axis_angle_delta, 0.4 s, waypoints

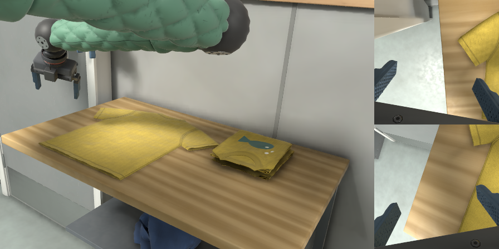R 641 263 957, 28 40 -87, 53 -82 -20, 110. L 862 382 1031, 0 0 -100, -31 -95 0, 110. Base. Camera -13 -658 1283, 78 51 -37, 56 -82 5

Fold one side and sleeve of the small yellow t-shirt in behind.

right position: -5.7 -3.6 -2.8; rotation: -0.42 0.58 -0.70 28.8
left position: 0.0 0.0 0.0
base: 0.0 0.0 0.0
